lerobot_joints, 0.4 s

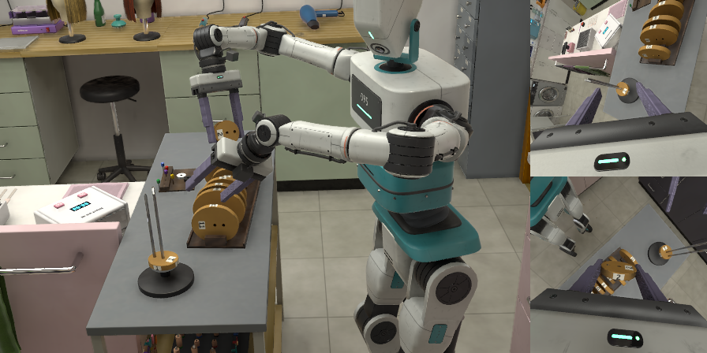R joints 106 45 -86 90 119 -88 -64, 476 -142 275, -4 41 -91, 92 37 12, 75. L joints 117 51 -111 108 -85 40 -31, 567 110 257, 52 -50 -69, -84 -14 -53, 82. Torso joints 402. Base. Camera 725 1531 994, -18 -88 -45, -97 23 -6
{"right_j1.pos": 105.6, "right_j2.pos": 44.7, "right_j3.pos": -86.0, "right_j4.pos": 90.0, "right_j5.pos": 119.1, "right_j6.pos": -88.4, "right_j7.pos": -63.9, "right_grip.pos": 59, "left_j1.pos": 117.3, "left_j2.pos": 50.8, "left_j3.pos": -111.4, "left_j4.pos": 108.5, "left_j5.pos": -84.9, "left_j6.pos": 39.8, "left_j7.pos": -31.5, "left_grip.pos": 64, "t1.pos": 402.0, "forward.pos": 0.0, "left.pos": 0.0, "turn_left.pos": 0.0}

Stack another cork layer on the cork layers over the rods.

{"right_j1.pos": 101.2, "right_j2.pos": 35.5, "right_j3.pos": -80.5, "right_j4.pos": 84.3, "right_j5.pos": 120.3, "right_j6.pos": -82.7, "right_j7.pos": -75.4, "right_grip.pos": 49, "left_j1.pos": 115.9, "left_j2.pos": 51.1, "left_j3.pos": -110.0, "left_j4.pos": 108.1, "left_j5.pos": -84.5, "left_j6.pos": 40.4, "left_j7.pos": -74.6, "left_grip.pos": 64, "t1.pos": 402.0, "forward.pos": 0.0, "left.pos": 0.0, "turn_left.pos": 0.0}
